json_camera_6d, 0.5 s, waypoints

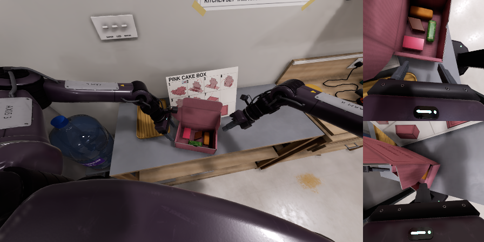R 219 38 608, -56 51 66, 81 13 58, 0. L -48 59 661, 41 61 68, -12 78 -62, 77. Base. Head 13 54. Camera 655, 0 -58 -82
{"right": {"position": [0.219, 0.038, 0.608], "rotation": [-0.207, -0.853, 0.480, 0.805, 0.130, 0.579], "gripper": 0.000}, "left": {"position": [-0.048, 0.059, 0.661], "rotation": [0.904, -0.176, -0.390, -0.116, 0.776, -0.619], "gripper": 0.077}, "base": [0.000, 0.000, 0.000], "head": [0.220, 0.949]}

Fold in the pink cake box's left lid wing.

{"right": {"position": [0.229, 0.065, 0.612], "rotation": [-0.689, -0.721, 0.068, 0.558, -0.469, 0.684], "gripper": 0.074}, "left": {"position": [-0.118, 0.005, 0.638], "rotation": [0.837, -0.540, 0.088, 0.392, 0.480, -0.785], "gripper": 0.007}, "base": [0.000, 0.000, 0.000], "head": [0.219, 0.949]}
